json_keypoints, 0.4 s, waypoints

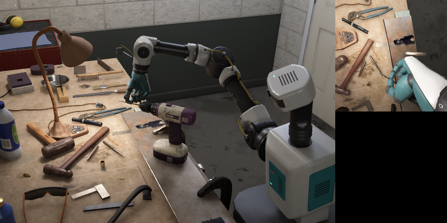R 449 -517 1108, 58 40 -71, -48 -53 -69, 0, tips 18 37 106, 20 52 108, 6 45 62, -10 42 56, -22 41 51. Camera 765 757 1800, -31 -82 -48, -94 35 1
{"arm": {"points": [379.5, -565.6, 1193.7, 453.4, -511.8, 1115.3, 443.7, -522.5, 1101.4], "thumb": [18.1, 37.1, 106.3], "index": [19.6, 51.8, 107.6], "middle": [6.3, 44.7, 62.5], "ring": [-10.3, 42.0, 56.2], "little": [-21.9, 41.4, 50.7]}}

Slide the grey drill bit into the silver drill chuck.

{"arm": {"points": [378.2, -563.8, 1193.2, 452.1, -510.0, 1114.8, 442.4, -520.7, 1100.9], "thumb": [18.6, 41.5, 104.2], "index": [20.2, 47.9, 105.4], "middle": [6.3, 44.7, 62.4], "ring": [-10.5, 42.2, 56.0], "little": [-21.5, 41.4, 50.6]}}
